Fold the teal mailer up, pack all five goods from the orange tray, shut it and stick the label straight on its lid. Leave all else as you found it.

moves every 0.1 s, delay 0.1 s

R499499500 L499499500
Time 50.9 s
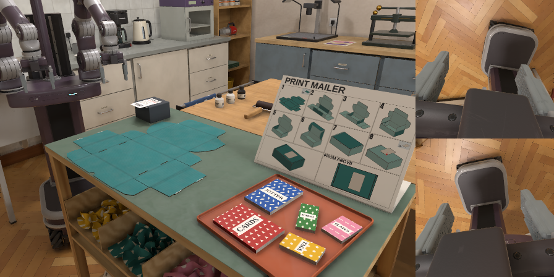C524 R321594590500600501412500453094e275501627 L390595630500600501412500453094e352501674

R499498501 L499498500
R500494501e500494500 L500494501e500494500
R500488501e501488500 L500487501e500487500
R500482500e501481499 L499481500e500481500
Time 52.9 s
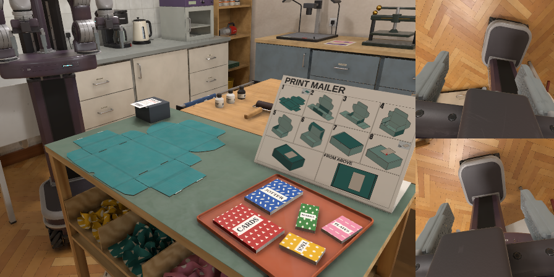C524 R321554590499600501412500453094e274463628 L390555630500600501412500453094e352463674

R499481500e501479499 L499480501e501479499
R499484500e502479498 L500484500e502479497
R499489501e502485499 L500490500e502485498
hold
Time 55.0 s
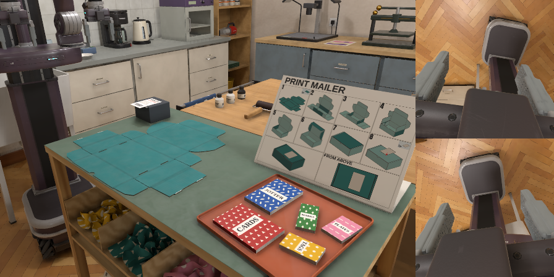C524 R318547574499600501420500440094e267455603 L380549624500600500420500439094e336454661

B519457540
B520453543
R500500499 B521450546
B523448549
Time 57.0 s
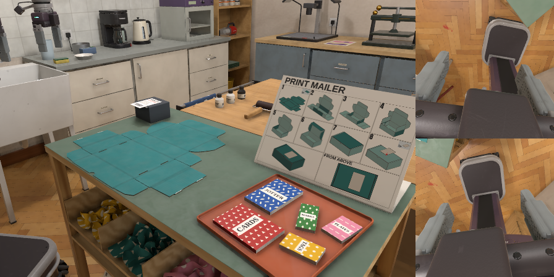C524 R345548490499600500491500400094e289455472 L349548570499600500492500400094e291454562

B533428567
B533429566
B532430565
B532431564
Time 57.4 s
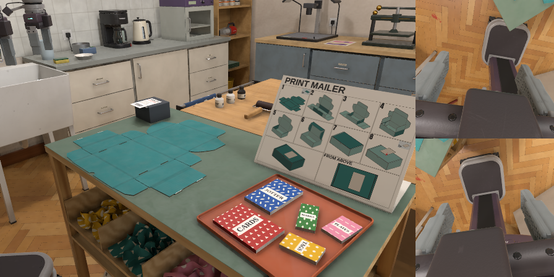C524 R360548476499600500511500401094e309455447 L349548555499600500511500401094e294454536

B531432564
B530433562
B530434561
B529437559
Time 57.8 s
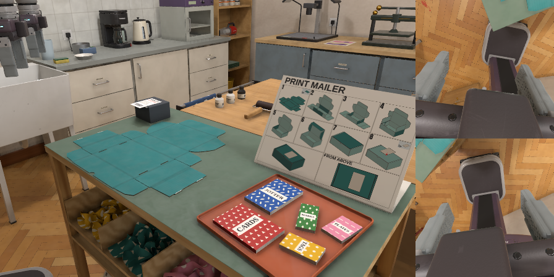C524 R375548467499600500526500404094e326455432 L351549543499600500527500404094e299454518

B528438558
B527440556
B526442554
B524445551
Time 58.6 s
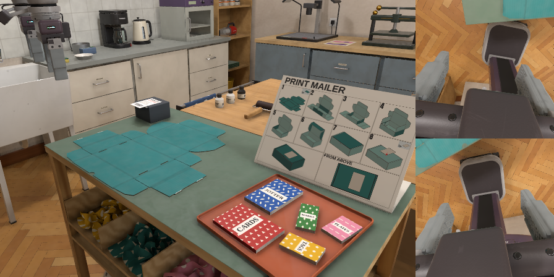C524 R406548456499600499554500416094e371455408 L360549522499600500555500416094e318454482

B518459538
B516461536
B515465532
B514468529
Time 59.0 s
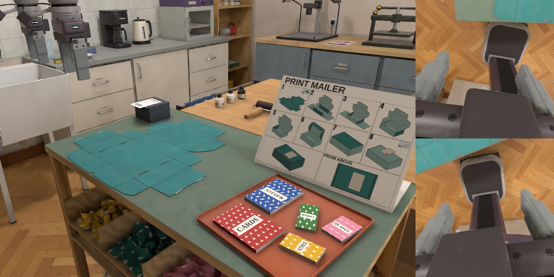C524 R419548455499600499564500423094e392455402 L366549514499600500565500424094e331454468

B512472526
B510475523
B509478520
B507482516
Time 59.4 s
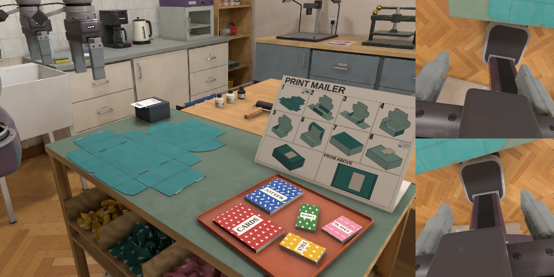C524 R427548455499600499569500428094e403455401 L369549511499600500570500428094e337454462

B505486513
B504490509
B503494506
hold
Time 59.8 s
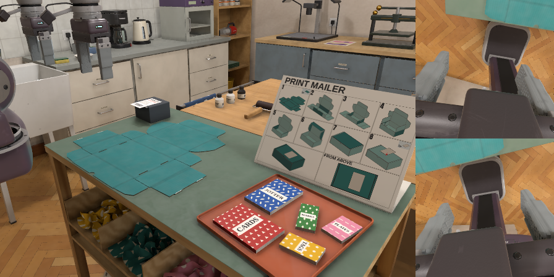C524 R430548455499600499571500430094e408455400 L371549509499600500572500430094e340454459

hold
hold
hold
hold
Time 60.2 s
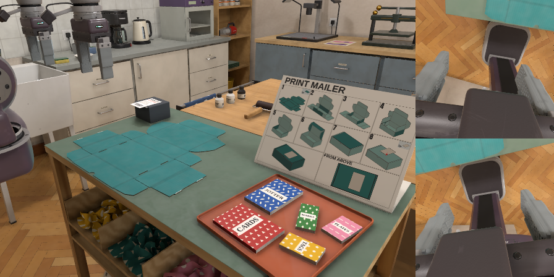C524 R429548455499600499571500430094e408455400 L370549509499600500572500430094e340454459

hold
R502506503501498501500 L501502497500506500500
R505513508502495501500 L502507494500513500500
R509524516504491502500 L506517488500521500500
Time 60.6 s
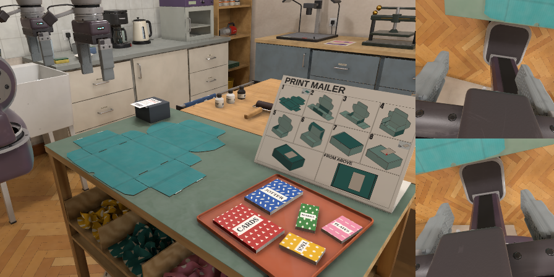C524 R430549456498600500573501431094e409455401 L371549508499600500568500426094e340454459

R513533522506488503460 L509526482500527500460
R515541526507486504460 L513534477500528500460
R515543529509484504460 L515539475500527499460e518505512
R514544530510483504460 L516542474500524499460e524507515
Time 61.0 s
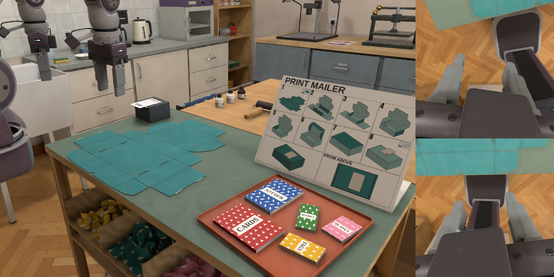C524 R436566468491599508585512449047e418462417 L376564500499600500532500405044e346456463

R514544530511483503460 L515543474500522499460e528510517
R513544530512482502482 L515543474500520499485
R511543530513482502500 L515542474500519499500
R509543530514481502500 L514543474500519499500
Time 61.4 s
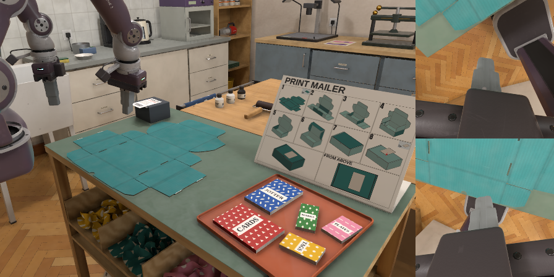C524 R441583479484597518593521471000e426472427 L382580491499600500506500400000e355460468

R508543530515480501500 L514544476500518499500
R506542531516479500500 L514544477500518499500
R504542532517478500500 L513545477500519499500
R501541533520477499500e511530511 L512546478500520499500e538540500
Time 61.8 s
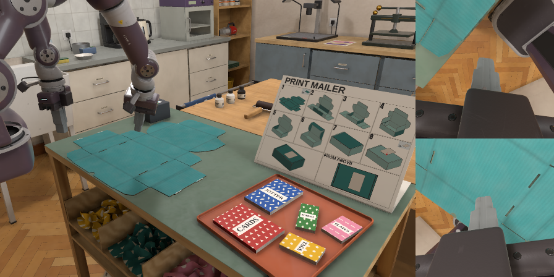C524 R444601492474592531597526504000e436489438 L388599481499600500479500402000e373471473

R498540532522477498500e510524510 L512546480500521499500e538542499
R493539533524476497500 L510546482500522498500e540544499
R491538533526475496500 L507546485501523499500
R489532526524479496500 L505541490500521499500
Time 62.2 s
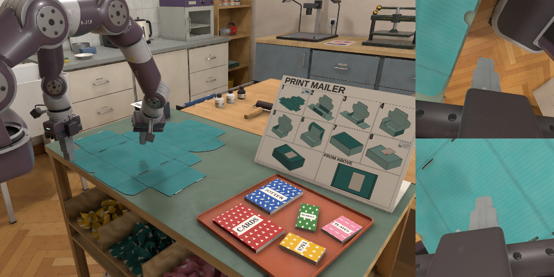C524 R442618505463581546589516543000e442509446 L392618474499600500450499413000e389489473

R490522519519485496500 L503533494500517499500
R492516511512491497500 L501523496500510499500
R496511504506496498500 L500515498500505499500
R498507500 L500509500
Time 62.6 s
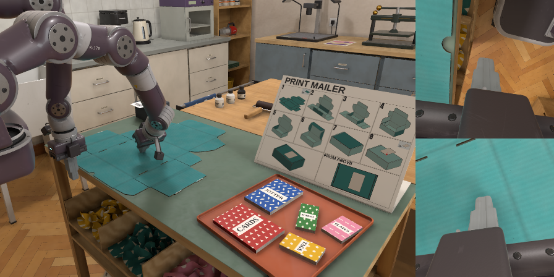C524 R438628512456571555579500562000e444528448 L394631471499600500433499426000e398505472

R498507498 L500506500
R495508496 L500503501
R493508492 L500501501
R490508490
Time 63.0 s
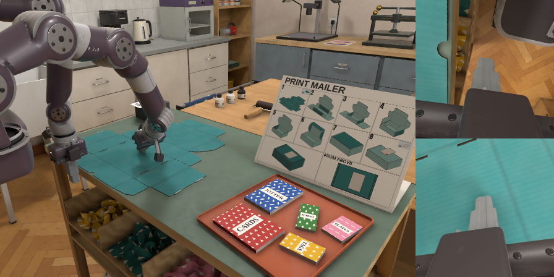C524 R438628512457570557579499561000e444529448 L394633471500600500433500426000e399506473

R489508489
R490508491
R493508493
hold
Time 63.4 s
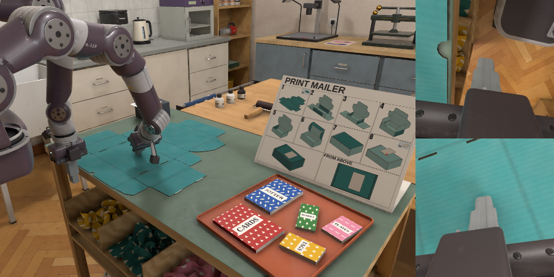C524 R435628509457570557579499561000e443527447 L394633471500600500433500426000e399507473

Re493514489
Re493514491
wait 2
R497506498 L502498502
R499503499 L504495504
R501500503 L507492507
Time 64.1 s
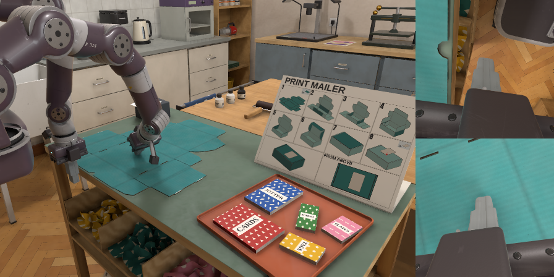C524 R435628508457570557579499561000e443526447 L394633472500600500433500426000e398506473

R504497506499500500500 L508491510
R506496509 L509493511
R507497508 L510496511
R505502505 L507499507
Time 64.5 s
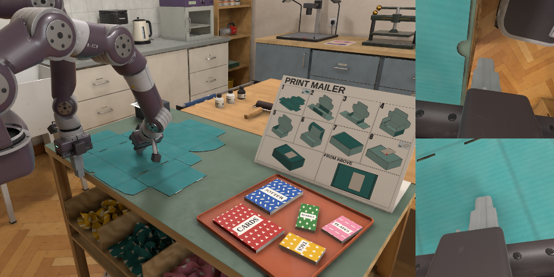C524 R437627511456571556579500562000e443527448 L398630476500600500433500426000e397503476

R503504503 L503502503
R501505501 L501504501
R500505500 L501506501
R500506500 L501507501
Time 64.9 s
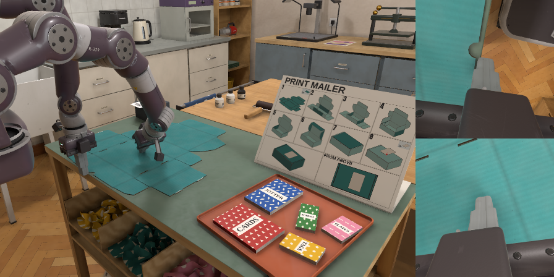C524 R438628512456570556579500562000e444529448 L400630478500600500433500426000e397503476

hold
hold
hold
R499507499
R498508499 L501505501
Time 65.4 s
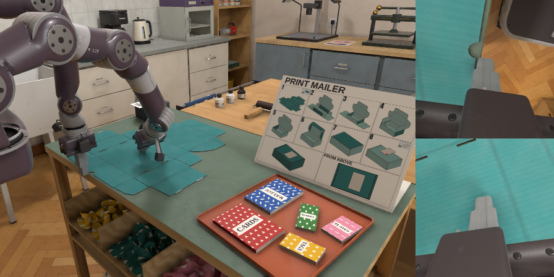C524 R439628513457570557579499561000e444530448 L400630478500600500433500426000e397503476

R498510499 L501503502
R498511498 L502501503
R498512498 L504501505
R497513498 L505500506
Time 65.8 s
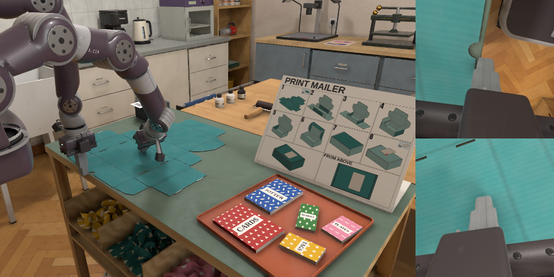C524 R439628513456570557579499561000e444530448 L400630478500600500433500426000e397503477

L504500505
R497513497 L504500505
hold
hold
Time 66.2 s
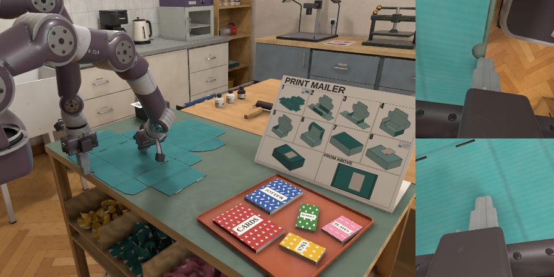C524 R439628513456569557579499561000e444530448 L400630479499600499432499426000e397503477

hold
hold
L504498505
L505493505
L505488505
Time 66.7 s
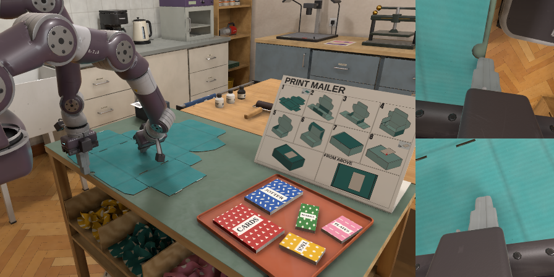C524 R439628513456569558579499561000e444530448 L400630479499600499432499426000e397502478

L506484505
L507482506
L505484504
L502490501
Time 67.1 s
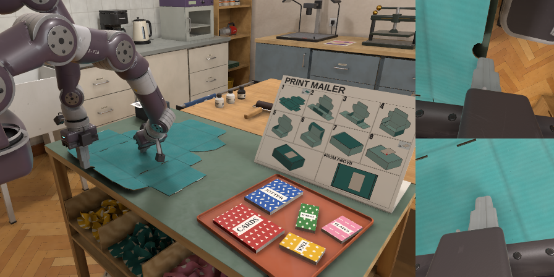C524 R439628513456569557579499561000e444530448 L401624480499600500432499426000e395498477

L498501496
L493512492
L495518495
L499518500
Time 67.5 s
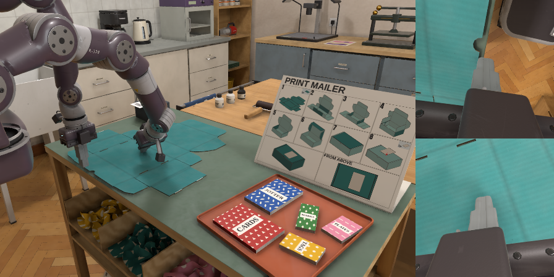C524 R439628513456569557579499561000e444530448 L400625478500600500433500426000e396500476

L503512503
L504505505
L504496505
L503490504
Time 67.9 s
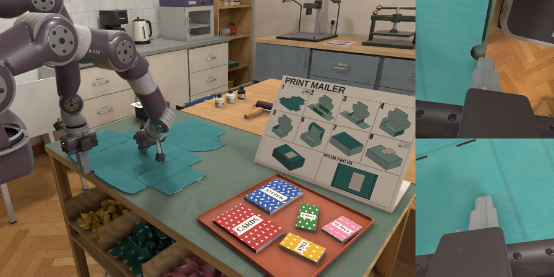C524 R439628513456569557579499561000e444530448 L400629479500600500433499426000e397502477

L505484505
L507480508
L510477511
L513477514
